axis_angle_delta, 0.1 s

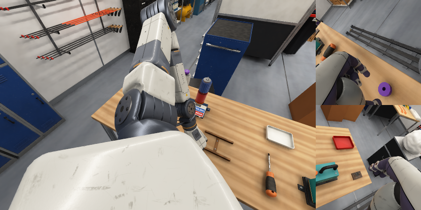R 610 -134 455, 0 0 -100, 100 0 0, 96, tips 15 -12 123, 21 106 124, 4 106 125, -13 107 122, -28 104 102. L 258 262 66, 0 0 -100, -44 90 0, 31, tips 15 -15 124, 15 -78 125, 6 -43 74, -10 -41 66, -21 -39 60. Base. Head 79 49. Camera 65 76 648, 13 64 -76, 98 -20 0

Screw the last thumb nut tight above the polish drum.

right position: 0.1 0.0 0.0
left position: 0.0 0.0 0.0; rotation: -0.37 0.03 -0.93 0.1; gripper: 3.1; thumb: 0.0 0.1 0.0; index: 0.0 -0.1 0.0; middle: 0.0 0.0 -0.1; ring: 0.0 0.0 0.0; little: 0.1 0.0 -0.1
base: 0.0 0.0 0.0
head: -0.2 0.0
